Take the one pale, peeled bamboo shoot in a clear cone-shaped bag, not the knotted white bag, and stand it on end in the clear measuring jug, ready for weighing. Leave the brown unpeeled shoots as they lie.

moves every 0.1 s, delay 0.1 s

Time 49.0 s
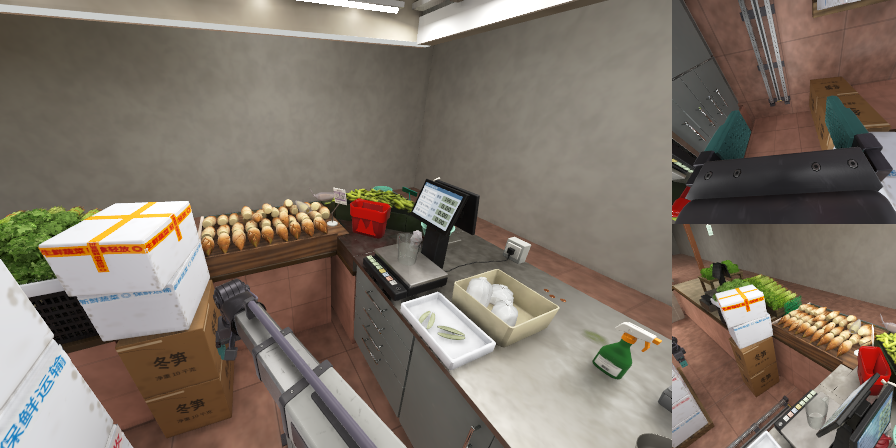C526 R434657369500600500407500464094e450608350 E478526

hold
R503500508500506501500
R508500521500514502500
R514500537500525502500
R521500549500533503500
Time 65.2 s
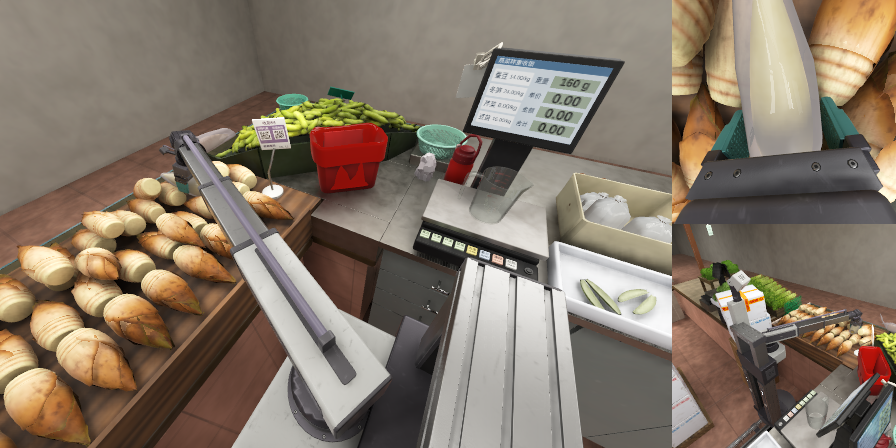C546 R360646449472596507522499598082e388599426 E438546

R499500499499500500493
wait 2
R500499498
R500495498e500495499
R500488498e500489499
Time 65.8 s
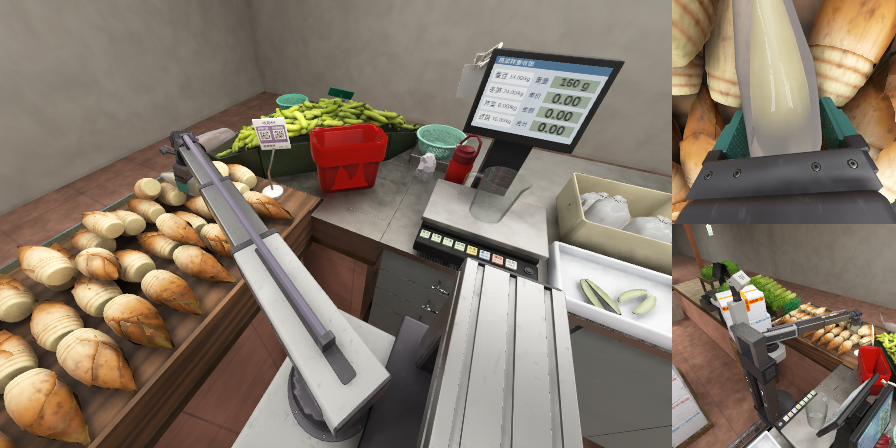C546 R360646449472596506521500598081e388599426 E438546

R500480499e500481500
R501472500e502477500
R501467500e503475499
R501467500e503475499
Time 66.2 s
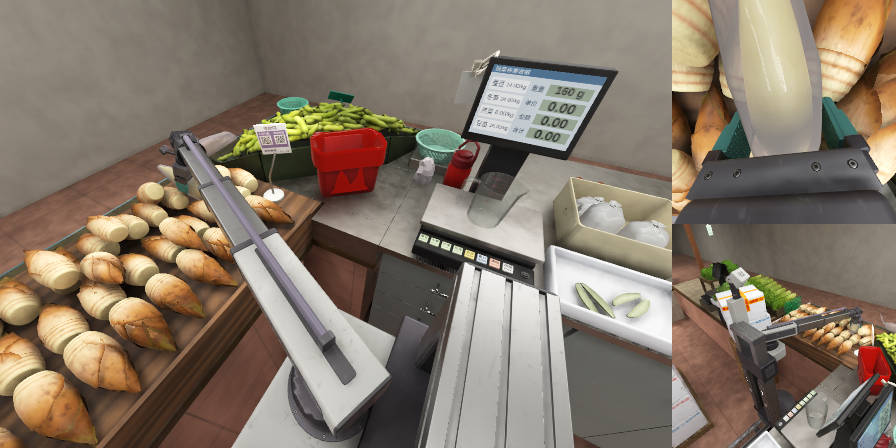C546 R359646449471596506521500598081e388599426 E438546

R500468500e501476500
R500468500e501476500
R500468500e501476499
R501468499e501476499
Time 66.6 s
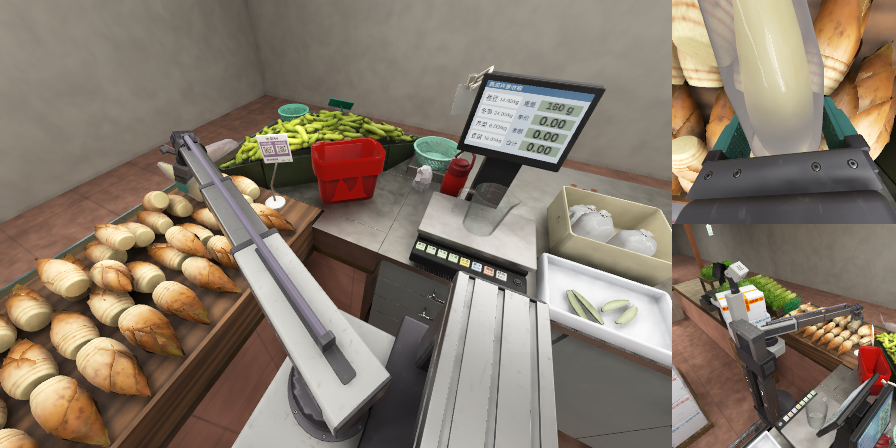C546 R359646449470595506521500598081e389599426 E438546

R501468499e501476499
R501468499e501476499
R500469500e500475500
R500473500e498476500
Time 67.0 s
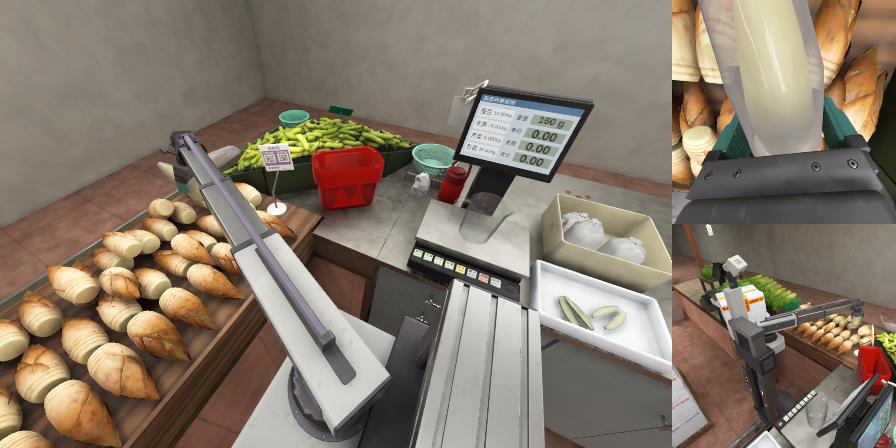C546 R360646449470595506521500598081e389599426 E438546

R500480500e498481500
Re498491500
hold
hold
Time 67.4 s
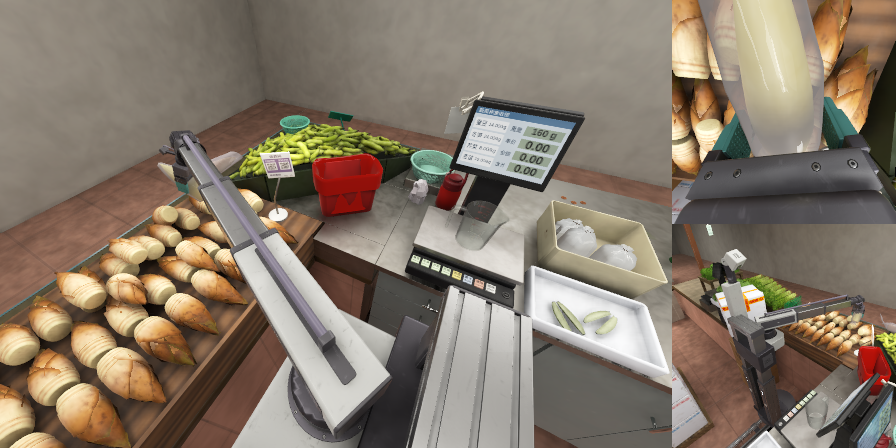C546 R359646449472596506522500598081e388599426 E438546

hold
hold
R512499492
R525500484500499499500
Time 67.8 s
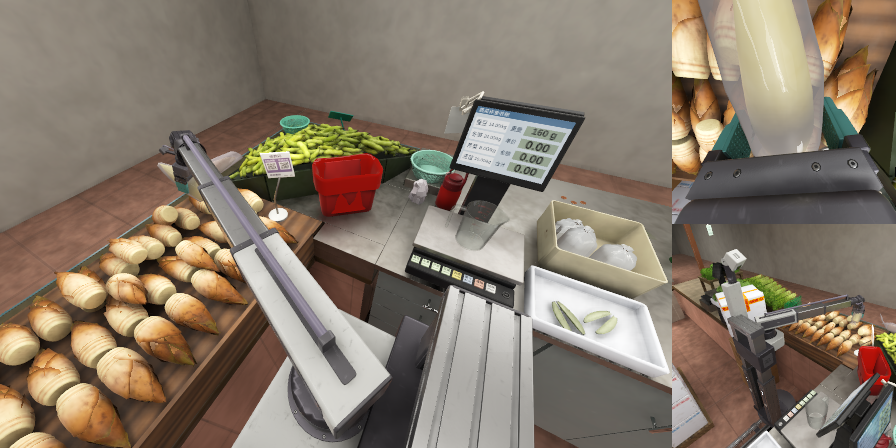C546 R360646449471596506521500598081e388599426 E438546

R538500475500498499500
R545500471500497498500
R550500470500496498500
R551500469500496498500
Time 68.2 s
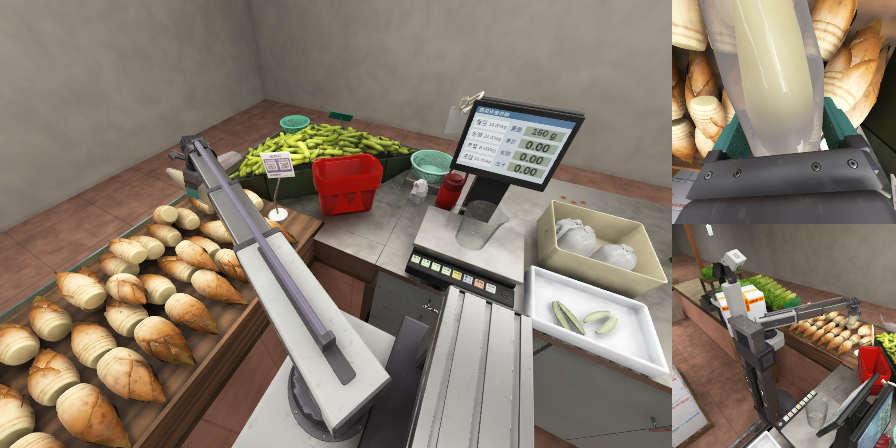C546 R374646439473596506518500598081e400599418 E438546

R552500470500496498500
R552501471500497498500
R552501472500496498500
R553501472500496497500
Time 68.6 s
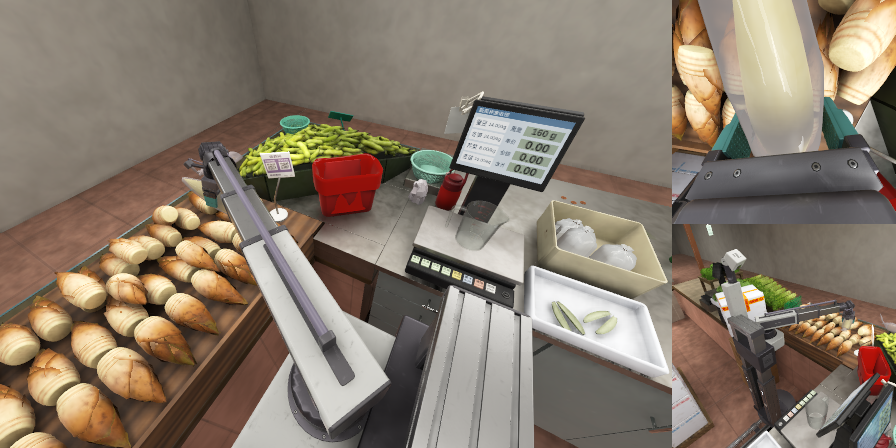C546 R394646427475597505513499599081e418599405 E438546

R553501473500496497500
R553501474500496497500
R553501476500496498500
R554501477500496498500
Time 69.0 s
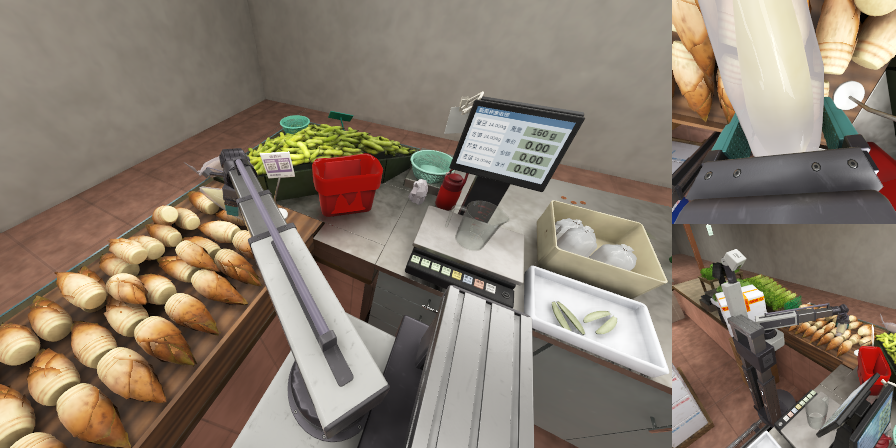C546 R415647417477597504507498600081e435599394 E438546

R555501479499496498500
R556501480500496497500
R556501482500496497500
R557501483500495497500
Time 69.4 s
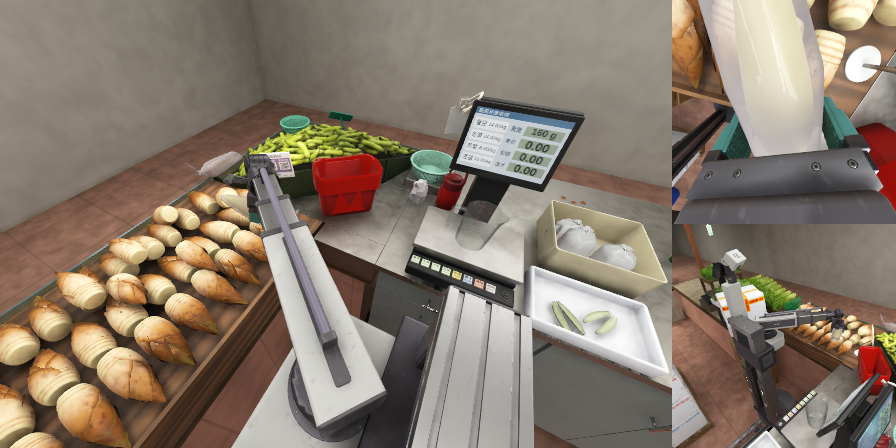C546 R436647408480598503502498600081e453599385 E438546

R557501485500495497500
R558501487500495497500
R559501489500495497500
R559501492500495497500
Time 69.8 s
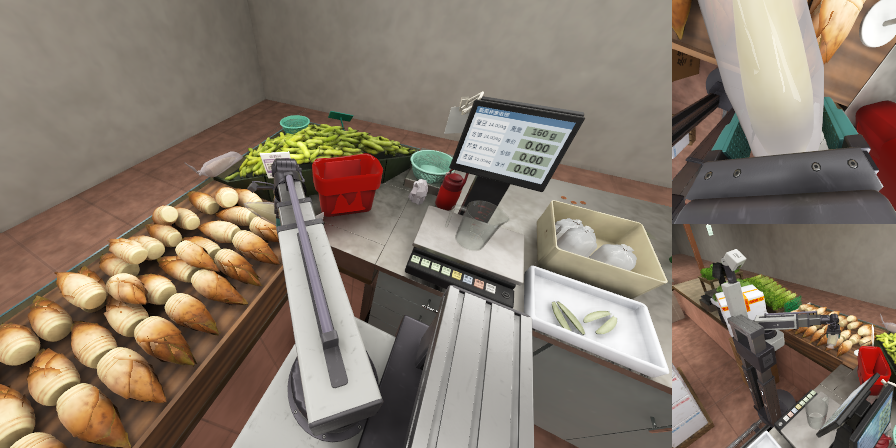C546 R459647402483599502495498600081e471599378 E438546

R559501495500495497500
R559501498500495496500
R560501501500495496500
R560501504500494496500
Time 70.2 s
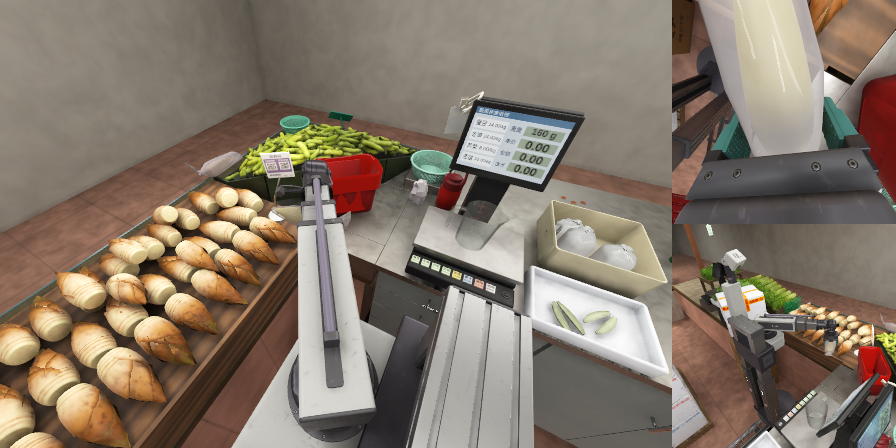C546 R482648400486599501487498599081e488599374 E438546

R559501508500494497500
R558501512500494497500
R558501516500494496500
R557501520501494496500
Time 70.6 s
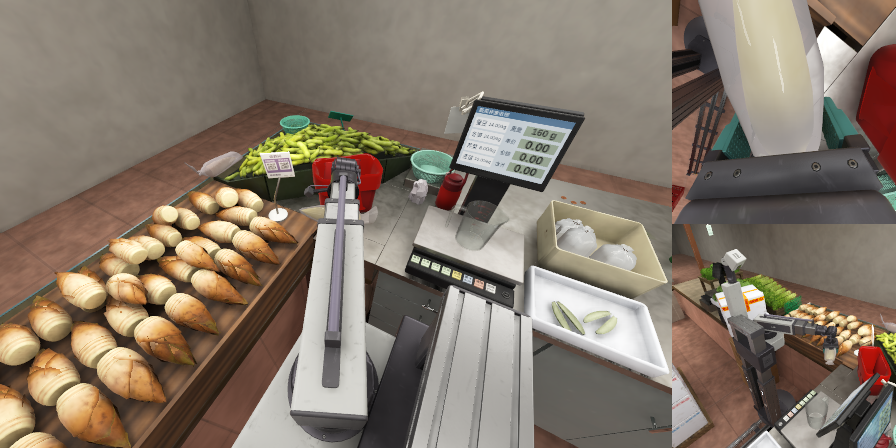C546 R504648403490599500479498598081e505599377 E438546

R555500524501494496500
R554500527500494496500
R552500531500494496500
R549500535500494496500
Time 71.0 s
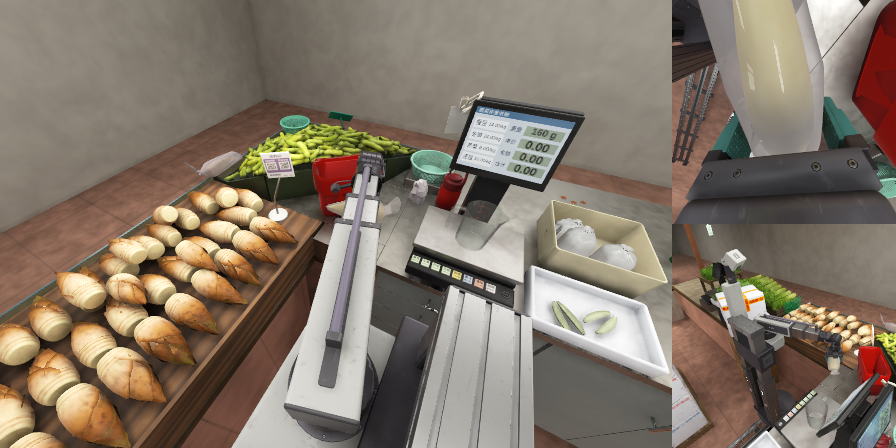C546 R526648411494600500471499596081e521599386 E438546

R547500538501494496500
R543500540501495497500
R535500535501496497500
R525500527500497498500
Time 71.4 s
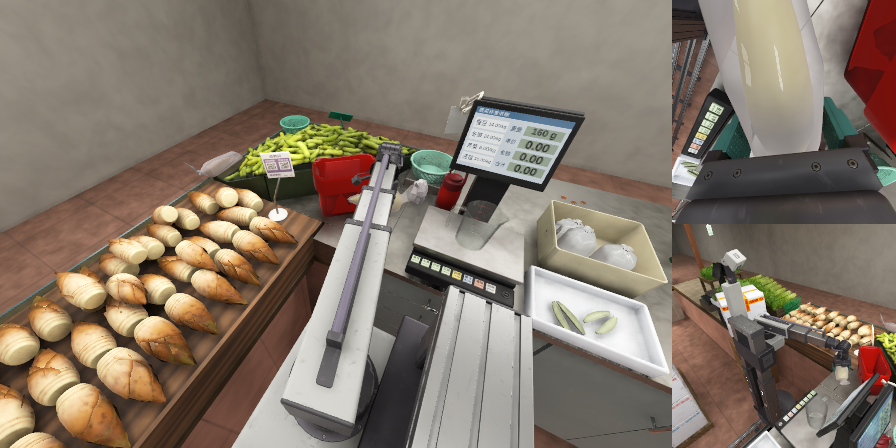C546 R543648425498600500463499593081e536599400 E438546

R514499515500498498500
R505499507
hold
hold
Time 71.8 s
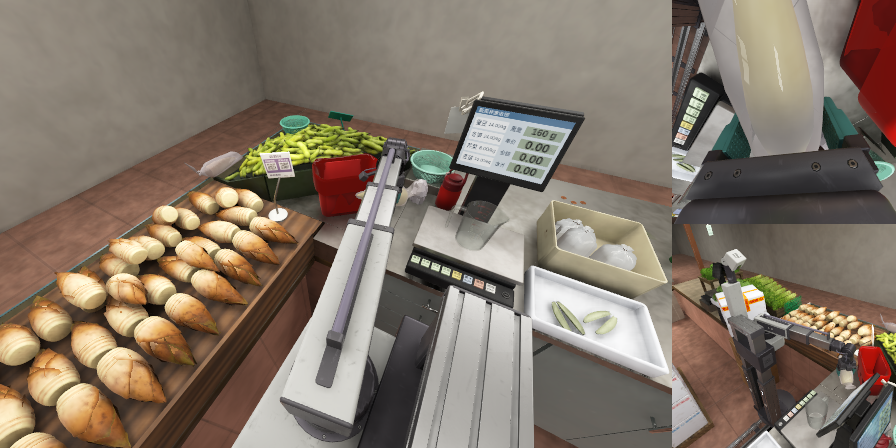C546 R549648431500600500461500592081e541599407 E438546

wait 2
R500501500
R500504500e500505500
R500509500e500511499
R500516499e500516499
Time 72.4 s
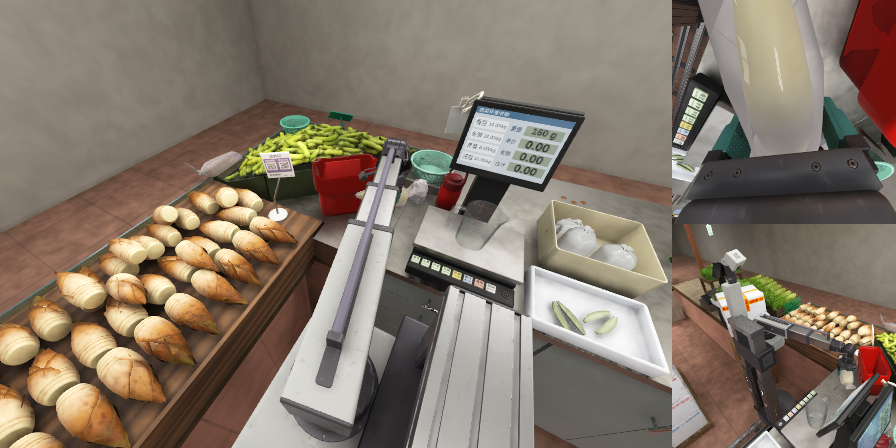C546 R549648431500600500461500592081e541599407 E438546

R500523499e500521499
R500529500e500524500
R500529500e500525500
R500529500e500525500
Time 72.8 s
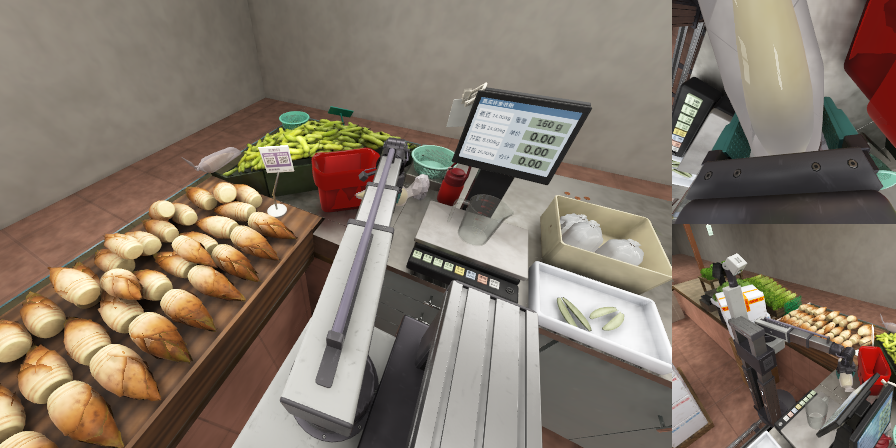C546 R549648431500600500461500592081e541599407 E438546

R500529500e500524500
R500529500e500524500
R500529500e500524500
R500530499e500524499
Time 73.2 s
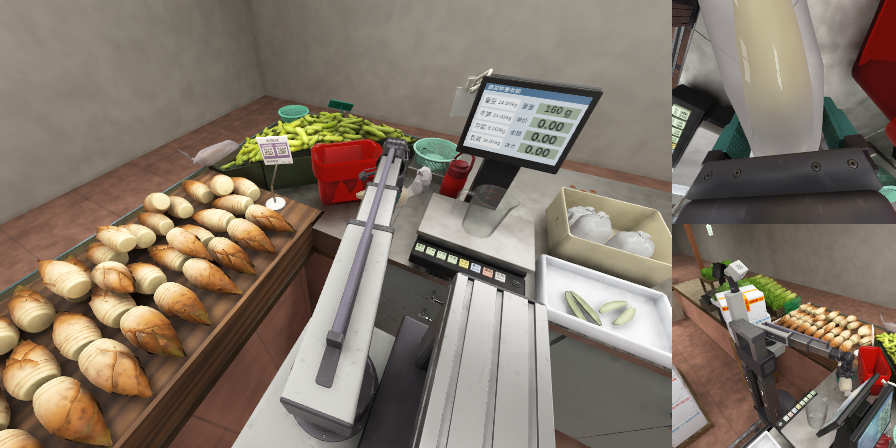C546 R549648431500600500461500592081e541599407 E438546

R500529499e500524499
R500529500e500524500
R500529500e500524500
R500528500e500524500
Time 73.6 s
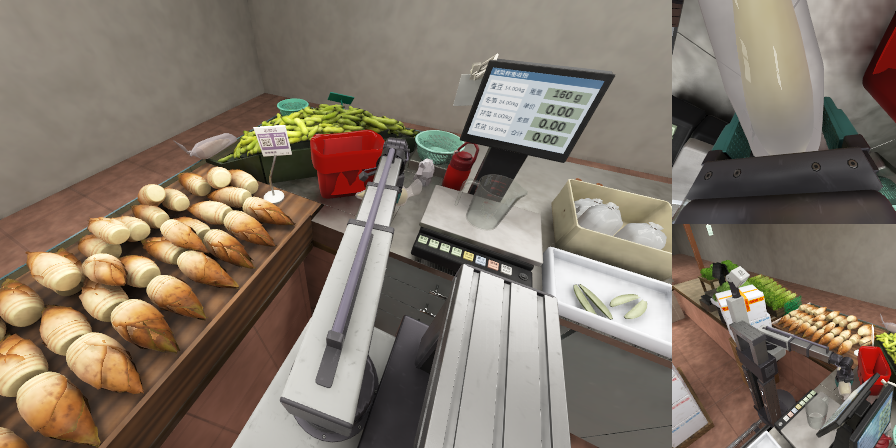C546 R549648431500600500461500592081e541599407 E438546

R500524500e500524500
R500517500e500519500
R500509500e500510500
Re500503499
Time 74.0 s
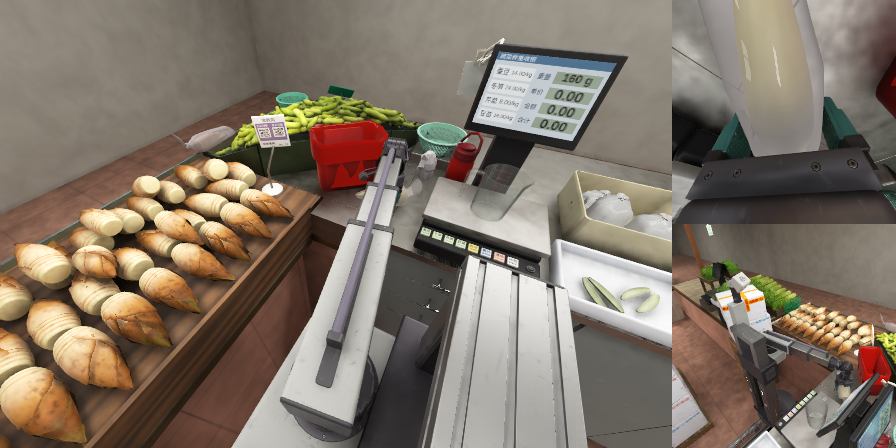C546 R549648431500600500461500592081e541599407 E438546

hold
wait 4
R500501499
R500502499
R500503500
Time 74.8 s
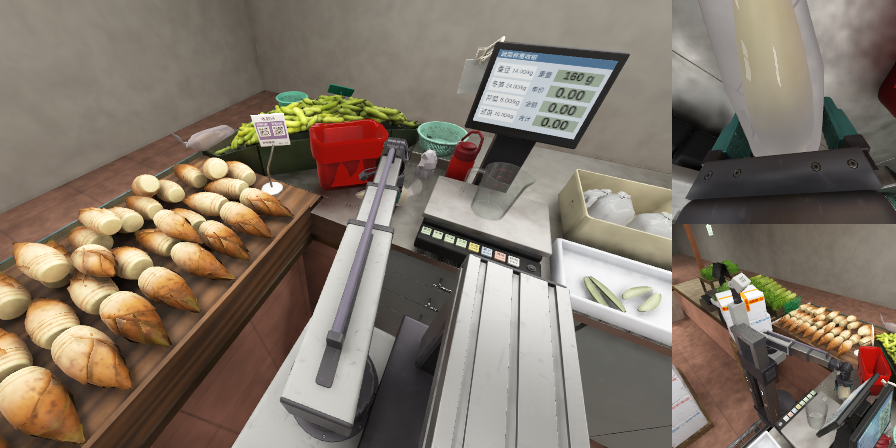C546 R549648431500600500461500592081e541599407 E438546

R500503500
R500504500e500505500
R500504500e500506500
R500504500e500506500
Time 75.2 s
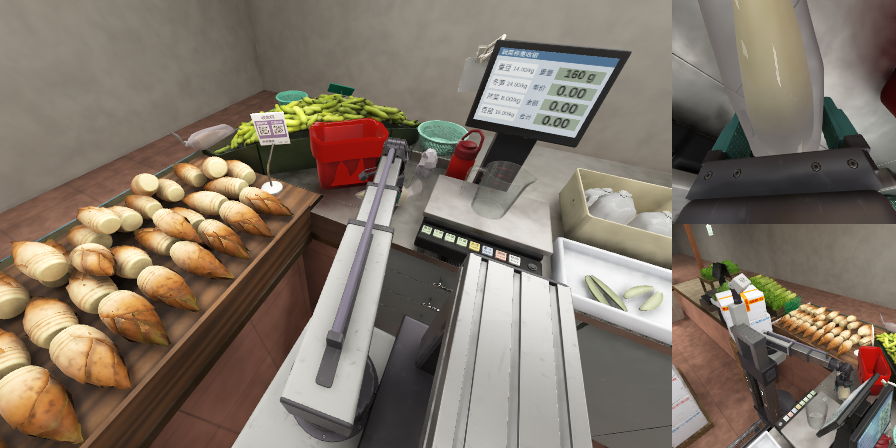C546 R549648431500600500461500592081e541599407 E438546

R500504500e500506500
R500505500e500507500
R500505500e500507500
R500506500e500507500
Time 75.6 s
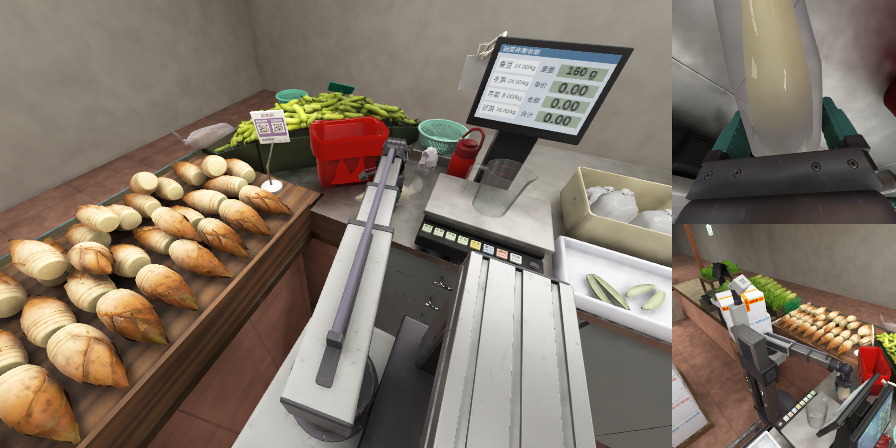C546 R549648431500600500461500592081e541599407 E438546

R500497500e500498500
Re500496500
hold
hold
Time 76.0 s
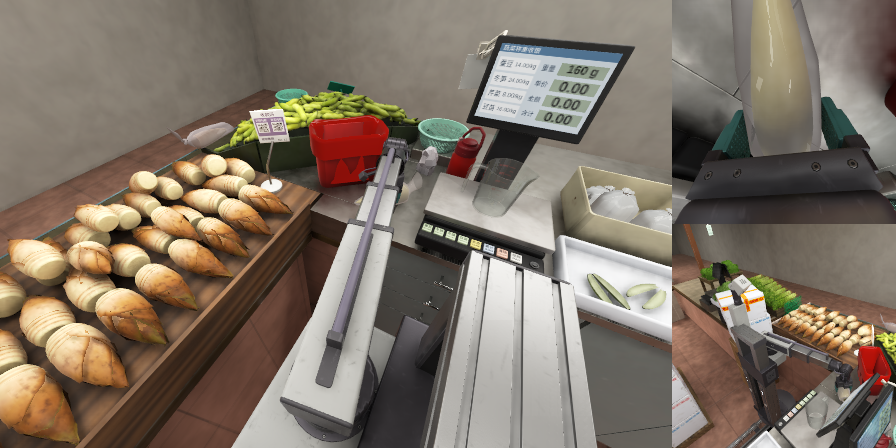C546 R548648431500600500461500592081e541599407 E438546

hold
R500501500500500500514
hold
hold
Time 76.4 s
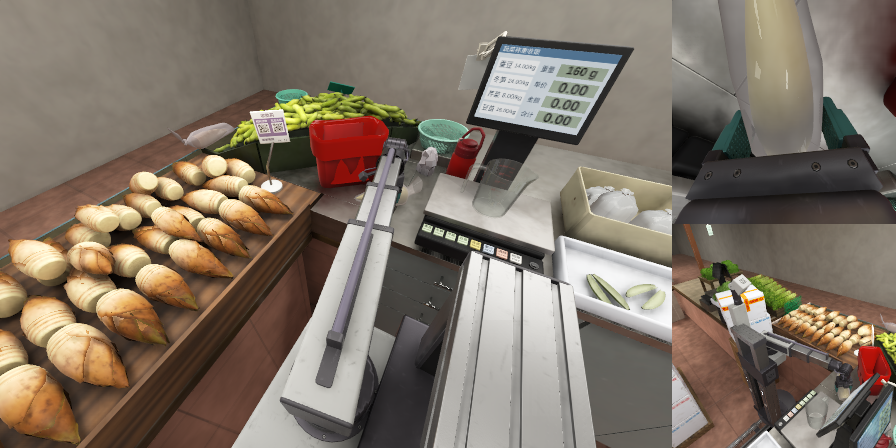C546 R549648431500600500461500592081e541599407 E438546

hold
hold
hold
R502500501500501500500
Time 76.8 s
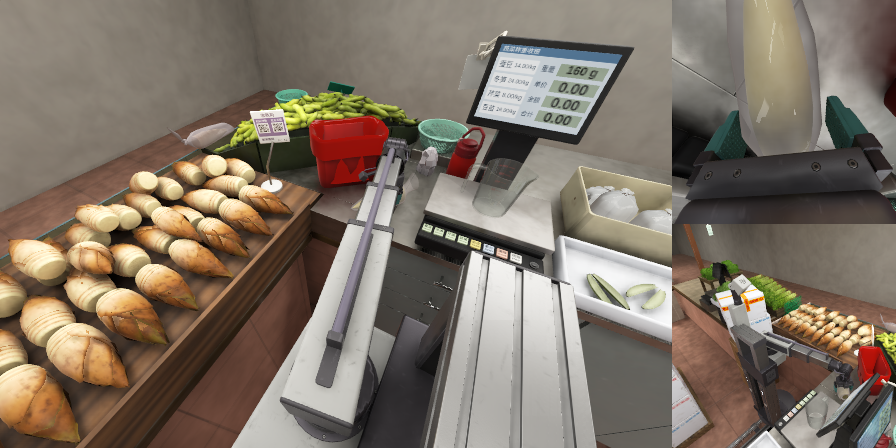C546 R549648431500600500461500592094e541599407 E438546

R507500502500503501500
R513500504499506502500
R518500506499509503500
R519500506499510503500
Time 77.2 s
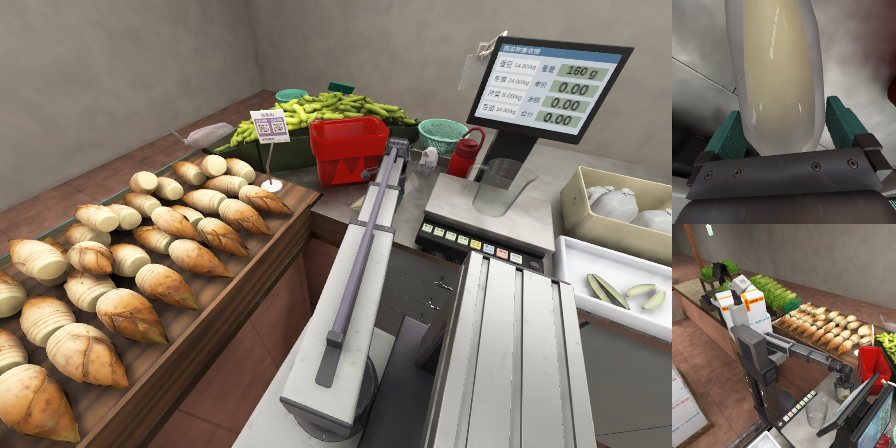C546 R551648432499600500465500594094e544599408 E438546

R516500505499508503500
R510500503499505502500
hold
R501500500500501500500
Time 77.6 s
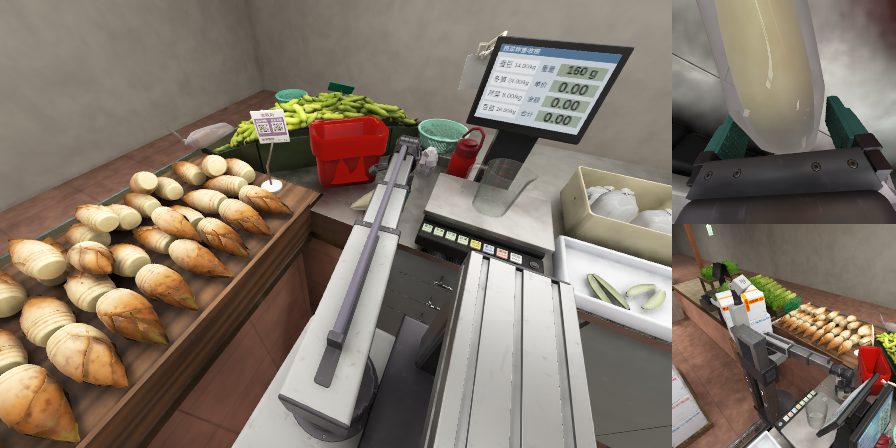C546 R557648434495600499475500597094e551599411 E438546

R500500500
hold
R500500500500500500493
R500500500
R500500500500500500493
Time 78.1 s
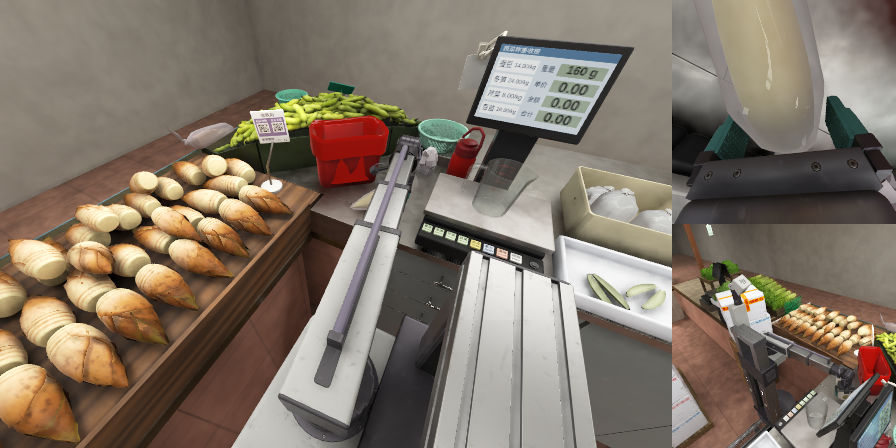C546 R557648434495600499476500597094e551599411 E438546

R500500500500500500493
R500500500500500500493
hold
R500500500500500500493
